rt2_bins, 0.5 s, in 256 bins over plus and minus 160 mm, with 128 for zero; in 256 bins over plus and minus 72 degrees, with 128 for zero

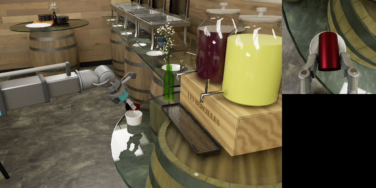R 814 215 89, 52 24 -82, 43 -90 1, 34. Camera 622 -752 574, 22 89 -40, 97 -25 -3

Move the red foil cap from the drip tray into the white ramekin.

0 128 131 110 118 151 128 134
